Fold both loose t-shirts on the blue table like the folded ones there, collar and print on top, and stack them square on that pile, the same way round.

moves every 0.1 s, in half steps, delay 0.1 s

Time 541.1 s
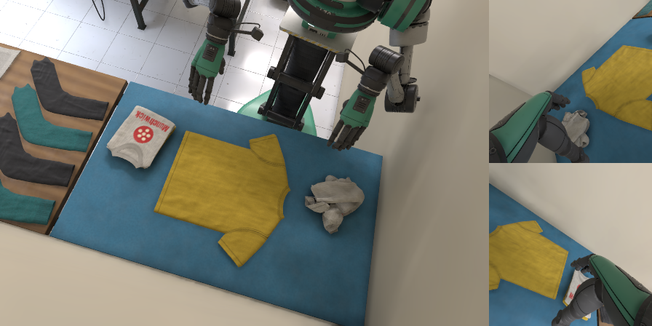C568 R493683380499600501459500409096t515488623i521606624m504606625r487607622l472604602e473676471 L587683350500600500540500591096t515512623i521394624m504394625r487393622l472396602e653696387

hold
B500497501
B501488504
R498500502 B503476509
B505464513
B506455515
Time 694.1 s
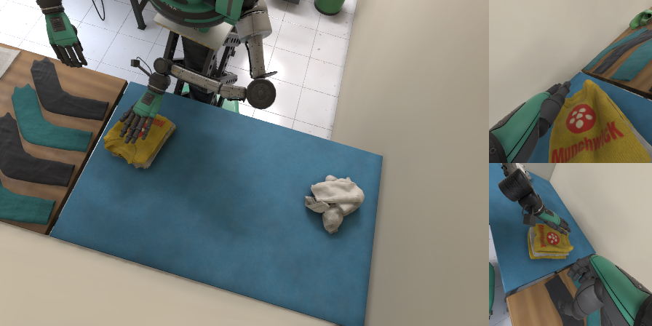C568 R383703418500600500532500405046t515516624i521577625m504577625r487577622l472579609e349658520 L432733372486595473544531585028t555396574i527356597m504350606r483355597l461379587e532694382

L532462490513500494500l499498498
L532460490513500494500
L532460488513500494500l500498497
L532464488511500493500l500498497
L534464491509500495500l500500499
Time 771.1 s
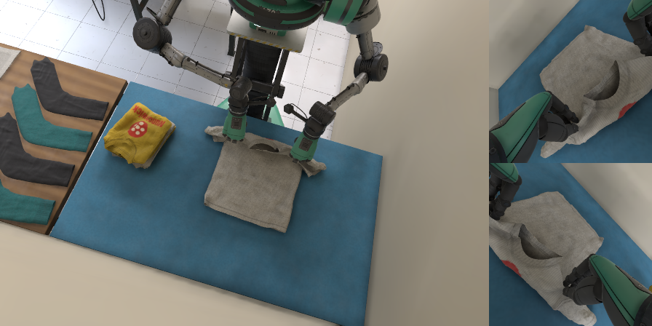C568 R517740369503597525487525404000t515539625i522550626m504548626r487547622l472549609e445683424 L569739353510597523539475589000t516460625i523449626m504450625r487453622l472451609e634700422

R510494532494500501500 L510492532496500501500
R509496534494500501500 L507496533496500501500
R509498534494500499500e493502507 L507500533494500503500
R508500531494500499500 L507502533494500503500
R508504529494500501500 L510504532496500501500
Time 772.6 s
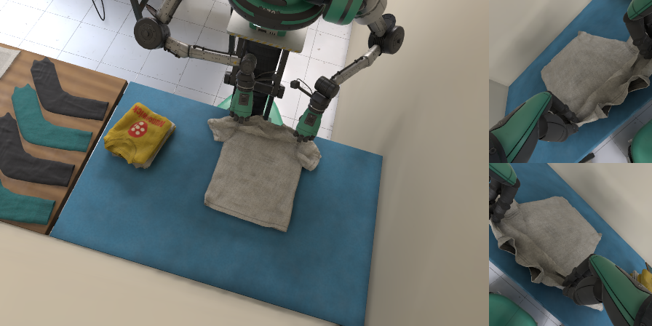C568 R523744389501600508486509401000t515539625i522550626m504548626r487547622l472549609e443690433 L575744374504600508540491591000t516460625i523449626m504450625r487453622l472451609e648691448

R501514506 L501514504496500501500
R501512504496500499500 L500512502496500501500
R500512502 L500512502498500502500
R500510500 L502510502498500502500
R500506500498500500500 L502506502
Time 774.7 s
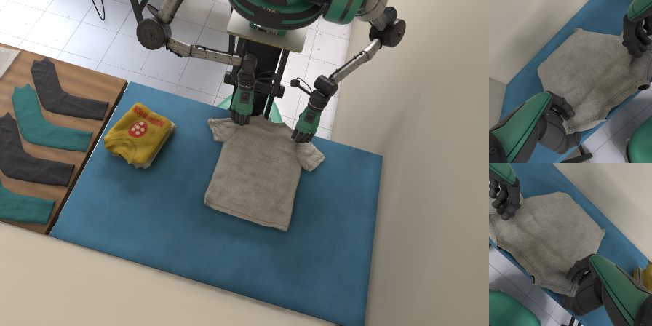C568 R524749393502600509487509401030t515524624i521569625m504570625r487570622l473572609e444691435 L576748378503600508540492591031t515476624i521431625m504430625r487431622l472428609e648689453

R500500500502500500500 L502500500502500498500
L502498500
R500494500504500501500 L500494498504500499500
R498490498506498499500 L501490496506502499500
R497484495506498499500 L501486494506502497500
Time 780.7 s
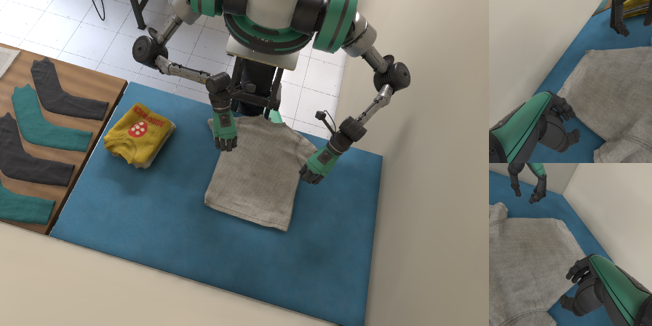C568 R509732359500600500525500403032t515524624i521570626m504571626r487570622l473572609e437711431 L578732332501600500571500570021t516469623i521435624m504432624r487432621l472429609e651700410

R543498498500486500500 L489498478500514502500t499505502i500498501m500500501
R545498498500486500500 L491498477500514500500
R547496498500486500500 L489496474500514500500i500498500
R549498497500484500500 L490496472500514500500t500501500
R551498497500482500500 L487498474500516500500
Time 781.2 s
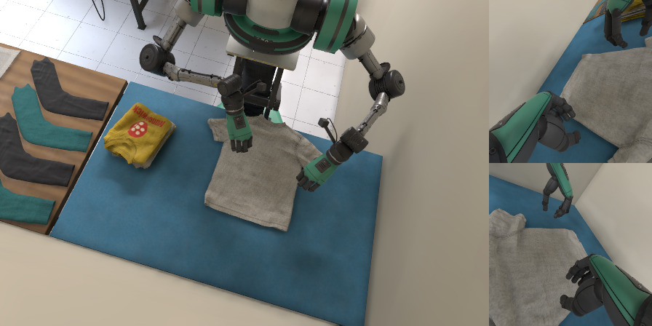C568 R521732358500600500538500407032t515524624i521570626m504571626r487570622l473572609e443712424 L575731326500600500580500560027t515474625i521433625m504432625r487432621l472429609e647703403

R553498497500482500500 L487498474500516500500
R555498498498482500500 L488498472500516500500
R555498498498482500500 L490498472500518500500
R555498498500482498500 L489498474500518502500
R557498498500482498500 L488498472498516502500
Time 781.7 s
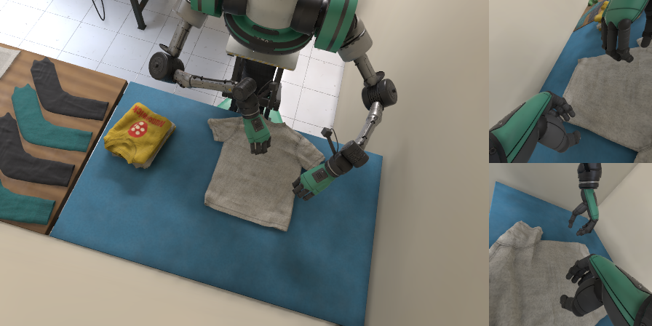C568 R536731357499600500553500415032t515524624i521570626m504571626r487570622l473572609e452712417 L571731319500600501589500546027t515474624i521432625m504432625r487432621l472429609e640704395

R557498498500482500500 L488498472498516500500
R557498498500482500500 L487498474500518500500
R557498498500480500500 L487500474500518500500
R555500498498480500500 L489500474500518500500
R555498498498482498500 L489500474500518500500
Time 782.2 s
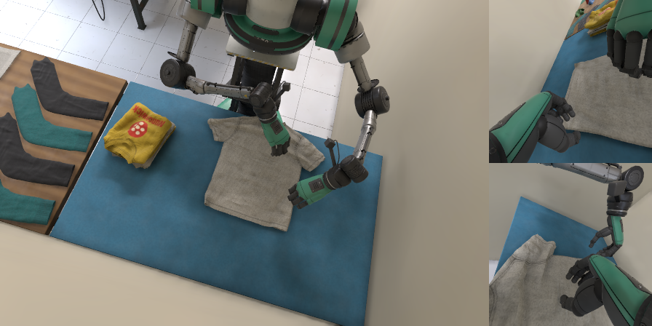C568 R552731356499600500568500427032t515524624i521570626m504571626r487570622l473572609e464711409 L568731310500600500595500530027t515474624i521432625m504432625r487432621l472429609e630704385

R557500498500482498500 L489500474500518500500
R555500498500480500500 L489498476500518500500
R553498499500480500500 L489500476500518500500
R553498499500482500500 L489502478498516500500
R553500499500482500500e535482483 L489506478498516500500
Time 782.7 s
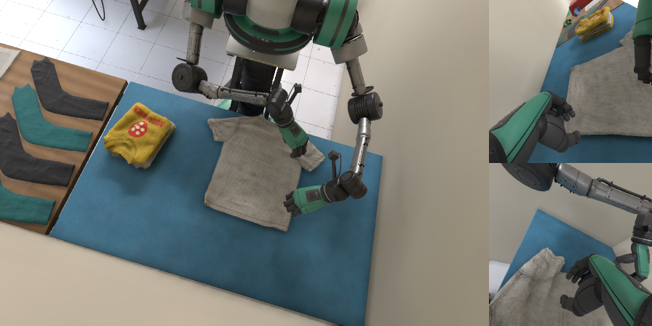C568 R566731355499600500579501439032t515524624i521570626m504571626r487570622l473572609e473709405 L565731304500600501599500515027t515474624i521432625m504432625r487432621l472429609e623702379

R551502499498484498500e527474478 L491510481500516500500
R549506499498484498500e523470477 L491514481500514500500
R547512498500484500500e525470479 L488518482500514500500
R546518500500486500500e525470481 L490520482500514500500
R544522502500488498500e524472485 L492522485498514500500
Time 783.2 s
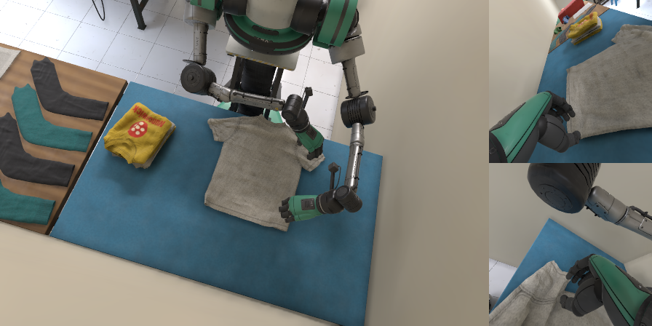C568 R579733355499600500588501452032t515524624i521570626m504571626r487570622l473572609e481702399 L562735299500600501600500500027t515474624i521432625m504432625r487432621l472429609e614699373

R540526500500488498500e526476487 L492522485498512500500
R538526499500488500500e528476490 L492522487500512500500
R536528501500488500500e527478492 L494524487500512500500
R532526500498488498500e525478491 L494522487498510500500
R530526500498490498500e525482495 L493520489498510500500
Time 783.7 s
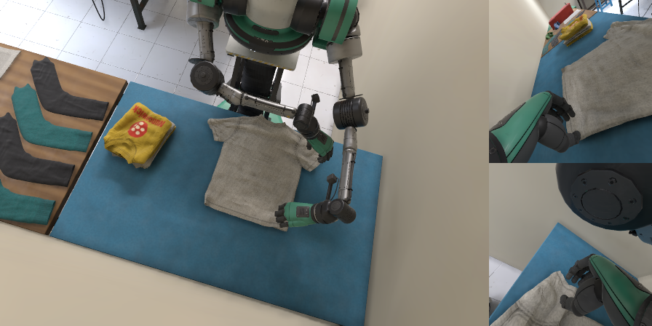C568 R590740355499600500593501462032t515524624i521570626m504571626r487570622l473572609e489695396 L560741295500600501599500488027t515474624i521432625m504432625r487432621l472429609e605695369

R528522500500492500500e528492500 L493518491500508500500
R524518499500492500500 L493516491500508500500
R520518501500494500500 L495514493500506500500
R512510502500496500500 L499506496498504500500
L500502500
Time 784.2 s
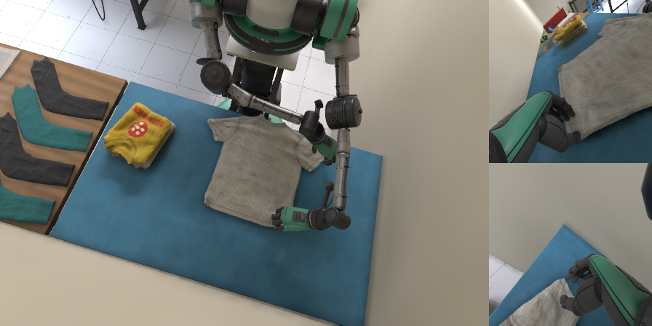C568 R596746354499600500595501469032t515524624i521570626m504571626r487570622l473572609e497693396 L559746293500600501598501481027t515474624i521432625m504432625r487432621l472429609e596689366

hold
hold
R498504500 L500502500
R498508500 L500506500
R498510500 L498508500
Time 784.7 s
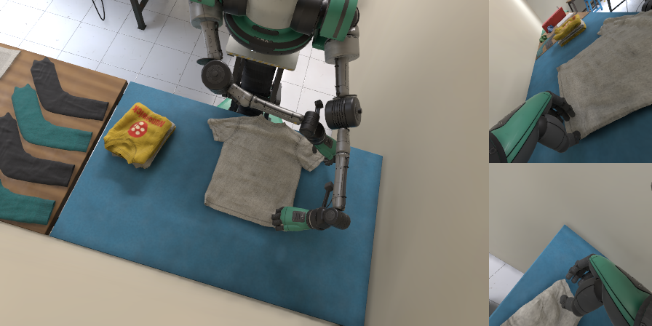C568 R596747354499600500595501470032t515524624i521570626m504571626r487570622l473572609e497694396 L559747293500600500598500481027t515474624i521432625m504432625r487432621l472429609e596689365

R498512500 L498510502500502500500
R498514500 L498512502
R498514500 L498512502
R498514500 L498514502
R498514502 L498514502
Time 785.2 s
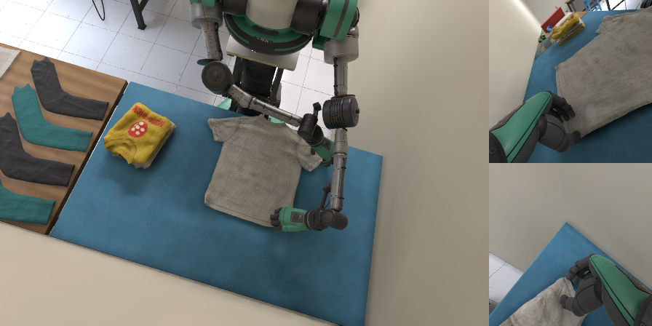C568 R596750354499600500595501470032t515524624i521570626m504571626r487570622l473572609e497695396 L558750293500600500598500480027t515474624i521432625m504432625r487432621l472429609e594688365

R498512502 L498512500500502500500e467470491
R498512502 L500510502e463464491
R498510500 L497508504e482484497
R498508500 L499506504e502506500
L500506502e506510503
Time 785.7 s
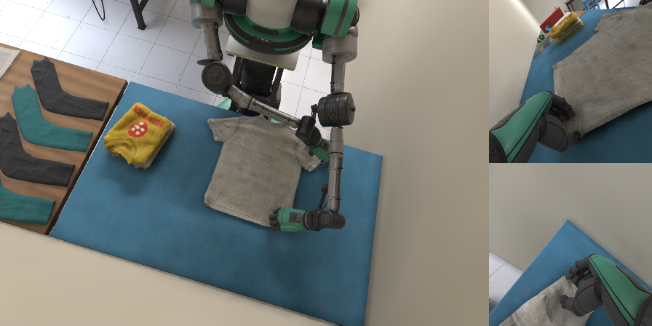C568 R595753355500600500595500470032t515524624i521570625m504570625r487570622l473572609e497696397 L558753294500600500598500479027t515474624i521432625m504432625r487432621l472429609e588683364

R498506500500500500500
Ri500501500
hold
hold
R500508500t500499500 L502502500
R498512500
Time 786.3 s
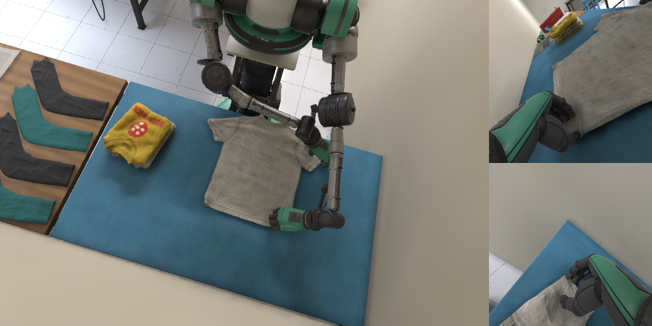C568 R595753355500600499595500470032t515523624i521570625m504570625r487570622l473572609e497696397 L558753294500600500598500479027t515475624i521432625m504433625r487432621l472429609e589684364

R498512500
hold
hold
Rt501500500 L502500500t500499500m499499501
R498510500 L502498500i500499501
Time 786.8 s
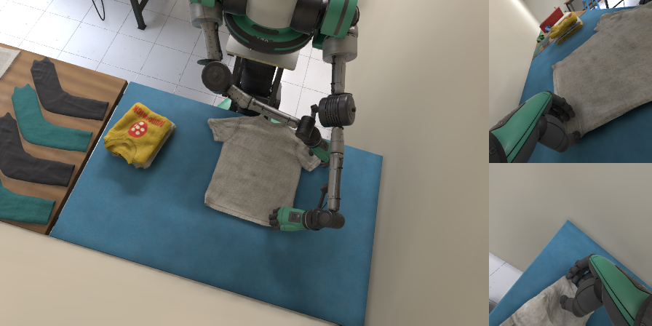C568 R595754355500600499595500470032t515523624i521570625m504570625r487570622l473572609e497696397 L558753294500600500598500479027t515474624i521432625m504432625r487432621l472429609e590686365

hold
Rt501500501 Lm500499500
Lt500501500
Li500501500
R498510500t500502500i500498500m500498500r501496500l500498500 Lt500497500i500505500m501503500r500502500l500503500
R496510501t500506500i500495500m500495500r501494500l500496500 L498500500t500495500i500508500m501506500r500504500l500505500
R494510501r500494500l500495500 L496500499t500495500i500508499l500505500
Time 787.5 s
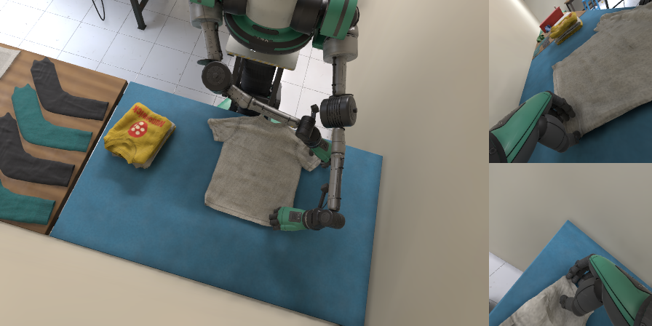C568 R595753355500600499595500470031t515524625i521570625m504570625r487569622l473572609e497696397 L558752294500600500598500479026t515474624i521433626m504432626r487432621l472430609e592687365

R492510501i500495500m500496500r500494500l500495500 L496500499t500495500i500508499m500506500r500504500l500506500
R492510501t500506500i500495500m500496500r500494500l500495500 L496500499t500495500i500507500m500506500r500504500l500506500
R494510501t500505500i500495500m500496500r500494500l500494500 L496502501t500495500i500505500m500506500r500504500l501506500
R494510501t500505500i500495500m500496501r500494500l500494500 L496502501t500495500i500506500m500506500r500504500l501506500
R494510501t500506500i500494500m500496501r500494500l500494500 L496500501t500495500i500507499m500506500r500504500l500506500
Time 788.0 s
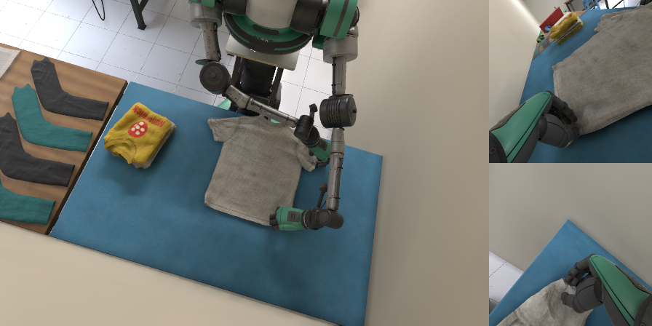C568 R594753355500600500595500470017t515530625i521562626m504562625r488559622l472563610e495697397 L556752295500600500598500479007t515466625i521445626m504443626r487439621l472440610e592688365

R492510501t500506500i500494500m500495500r500494499l500494500 L496500499t500494500i500507499m500506500r500504500l500506500
R492510501t500507500i500494500m500495500r500494499l500494500 L496502499t500494499i500506498m500506499r500504500l500506500
R492510501t500507500i500494500m500495500r500494500l500494500 L496502501t500493499m500506499r500504500l500506500
R494510501t500507499i500493499m500495500r500495500l500494500 L496502501t500492498m500501499r500506500
R494510499t500509499i500492498m500494500l500495499 L496502499t501484495i499507497m500503498r500508500
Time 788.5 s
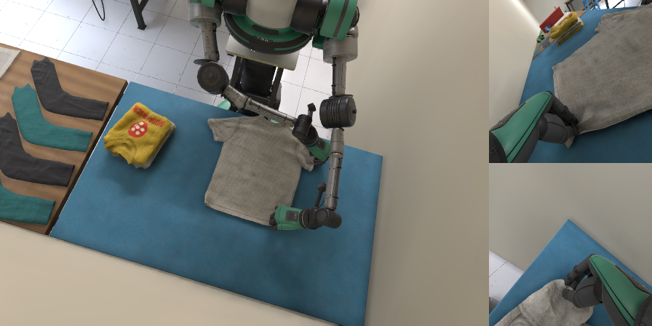C568 R592753356500600499595500470003t515537625i521554626m504555626r487549622l472553610e493697397 L555752295500600500598500479000t515464626i521451625m504451626r487445621l472450610e593690366

R494510499t500504499m500494500 Lt502476491i498511495m500505497
Ri499497499m500494499 Lt503473490i498512495m500506497
Rt500509497i499494498m500498498 L500500500
Rt501517495i499491497m501497498
Rt502524491i499487495m501495497
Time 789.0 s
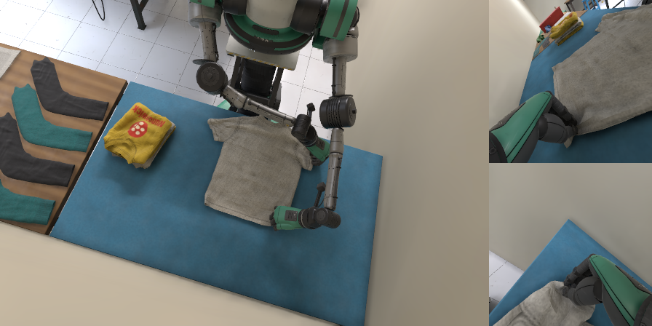C568 R592753356500600499595500470000t515538625i521553626m504551626r488547621l472549609e493697397 L555752295500600500598500479000t513463626i518451625m503451625r487453621l472451610e592689366

Rt502525490i498486494
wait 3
R498504500
R498498500500500498500 L500498500500500498500
R496492499 L500496500
R496486501498500498500 L500494500501500496500
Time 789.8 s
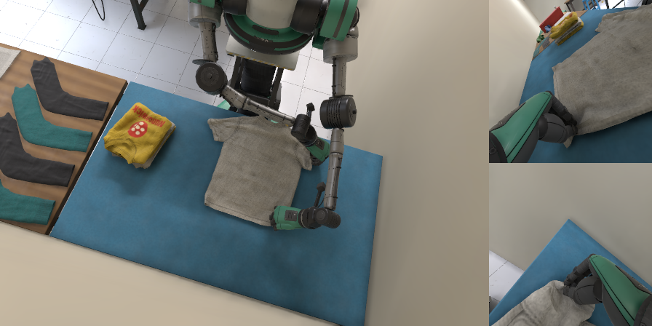C568 R592753356500600500595500470000t514540625i521553626m504552626r487547621l472549609e492697397 L555752295500600500598500479000t513463626i518451625m503451625r487453621l472451610e593690366

R496480501498500498500 L498492502
R494476503499500496500 L496492501498500498500
R490476503 L496494501499500496500
R487478504499500496500 L496492501499500496500
R483476504e473492494 L494492501499500496500
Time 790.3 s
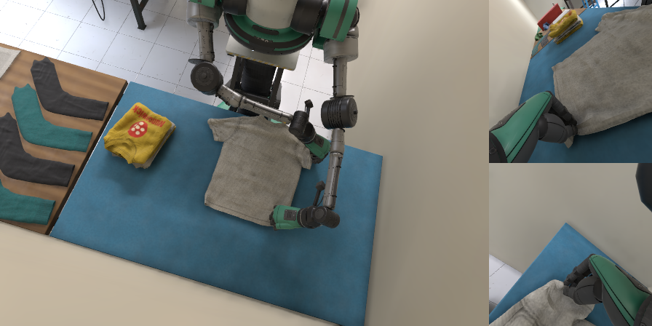C568 R590747356503600498595496470000t514540625i521553626m504552626r488547621l472549609e487697396 L554750295504600500598496479000t513463626i518451625m503451625r487453621l472451610e594691366

R481476505501500496500e471490494 L495492503
R479476507499500496500 L494492503501500496500
R477474509499500496500 L494490503499500496500
R473476508499500496500 L492490503499500496500
R469478508499500496500 L492492503499500496500
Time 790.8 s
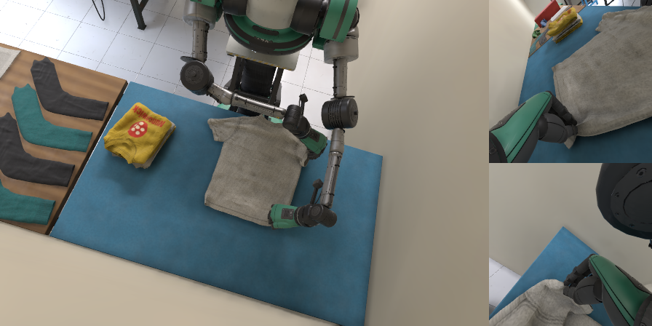C568 R584741358507600497595492470000t514540625i521553626m504552626r488547621l472549609e478695396 L553748296508600498598492479000t513463626i518451625m503451625r487453621l472451610e595692367

R464478509499500496500 L490492503499500496500
R462480511501500496500 L489492505501500494500
R460482511501500496500 L489492505501500494500
R460486513499500496500 L487492504499500496500
R458488512499500496500 L487494504499500496500
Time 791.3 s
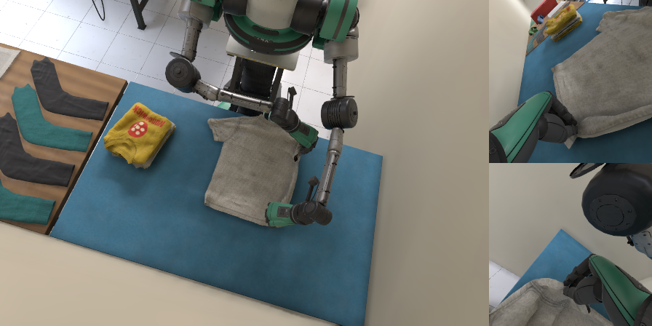C568 R574736360512599496594487470000t514540625i521553626m504552626r488547621l472549609e466695398 L550746296512599498597487480000t513463626i518451625m503451625r487453621l472451610e594692367

R456492512499498494500 L487494504499500494500
R456494512499498494500 L487494504499500494500
R456496512499500496500 L487496504499502496500
R458500512499500496500 L487496504499500496500
R460504513501500496500 L487496504499500494500
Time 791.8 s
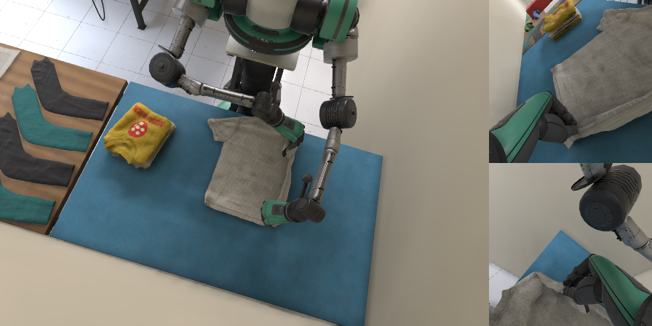C568 R564734363516598494594483470000t514540625i521553626m504552626r488547621l472549609e455697403 L547745297517599497596483479000t513463626i518451625m503451625r487453621l472451610e593692367

R460506511501500496500e460498525 L487498504
R462508509499500496500e460498525 L488500502499500496500
R464512509499500496500 L490502503499500494500
R468516510499500496500 L492502503
R473516508499500496500 L492500503499500496500
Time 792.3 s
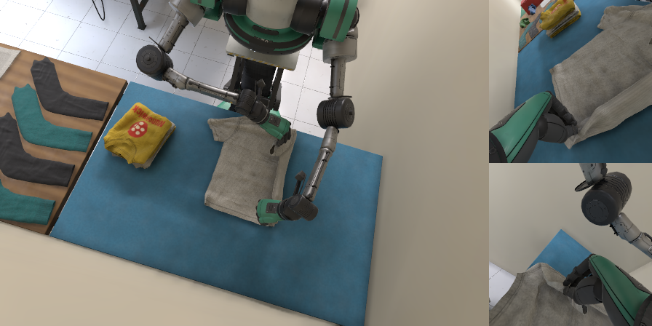C568 R554736366520598493593478470000t514540625i521553626m504552626r488547621l472549609e445697410 L544745298522598496595478480000t513463626i518451625m503451625r487453621l472451610e591692367

R475518509499500496500 L494502503499500496500
R477518507499500496500 L494504503499500496500
R479520505501500496500 L494504503499500496500
R483520504501500496500 L494504501501500496500
R487520504499500496500 L496504501501500496500
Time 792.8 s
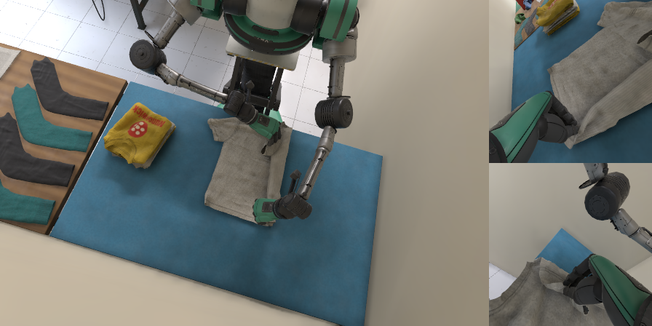C568 R547741368525597492592474471000t514540625i521553626m504552626r488547621l472549609e439699417 L542745299525597495594474480000t513463626i518451625m503451625r487453621l472451610e590692367

R490518503499500496500 L498504502499500496500
R494518501 L498506502499500496500
R496518501498500498500
R496516501498500498500 L498504500500500498500
R496514499498500498500 L500504500498500498500
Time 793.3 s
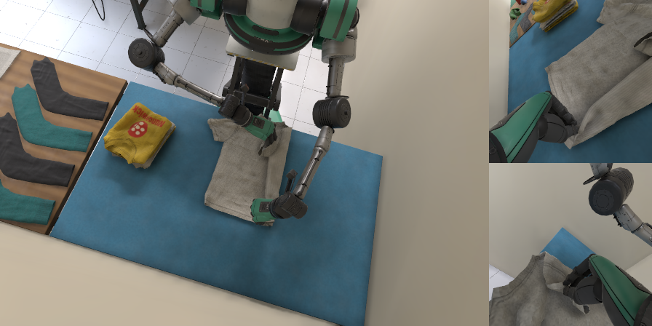C568 R545746369527596491591471471000t514540625i521553626m504552626r488547621l472549609e437701420 L542747299529596494594471480000t513463626i518451625m503452625r487453621l472451610e588692367

R498512500500500498500 L500502502498500498500
R500508502500500498500 L500502500
L500500500
hold
hold
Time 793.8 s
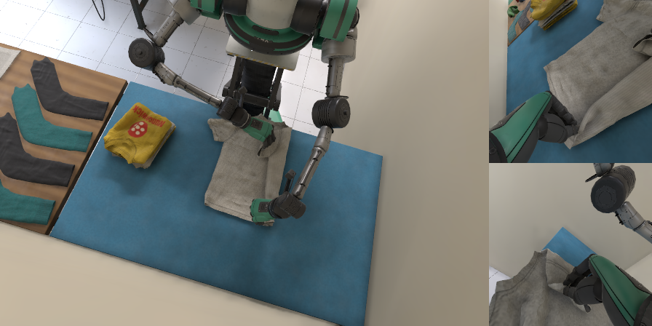C568 R544749369529595490591469471000t514540625i521553626m504552626r488547621l472549609e437702422 L542748299530595494593469480000t513463626i518451625m503452625r487453621l472451610e588692367

hold
L498500502
R498500500 L496502501
R494500501 L492502503
R494500503 L490500503
R494498503 L490500503
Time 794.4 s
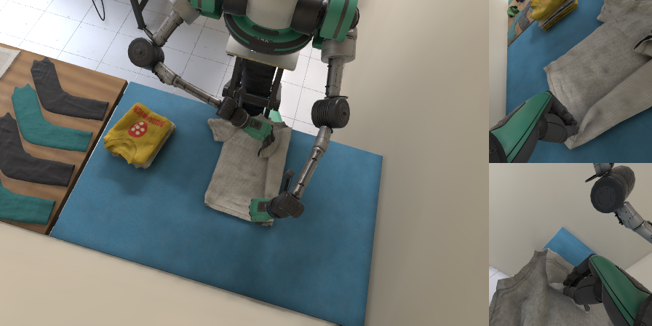C568 R543749369529595490591469471000t514540625i521553626m504552626r488547621l472549609e436702422 L540748299530595494593469480000t513463626i518451625m503452625r487453621l472451610e587692367

R494498501 L492502503
R496500501 L494502503
R496500501 L494500503
hold
hold
